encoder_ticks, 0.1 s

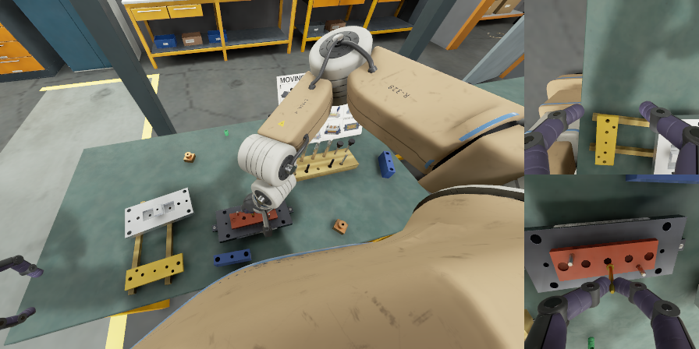R joints 91 6 -115 125 -71 -29 134, 287 -97 103, 24 10 -96, 26 95 16, 0, tips 0 -9 145, 0 8 147. L joints 112 71 -118 123 -80 2 -40, 288 420 172, 0 0 -100, 100 0 0, 59, tips 0 38 146, 0 -38 146. Torso joints 609. Base. Head -24 56. Camera 81 -27 626, 51 -23 -83, -41 -91 0
3086,2111,743,3473,1246,1723,3572,0,0,-9,145,0,8,147,3319,2860,707,3447,1139,2065,1594,59,0,38,146,0,-38,146,609,0,0,2048,1770,2684

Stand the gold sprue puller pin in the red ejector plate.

3061,2133,728,3478,1269,1676,3541,0,0,1,141,0,-7,140,3319,2860,707,3448,1139,2066,1595,59,0,39,146,0,-38,146,609,0,0,2048,1770,2684
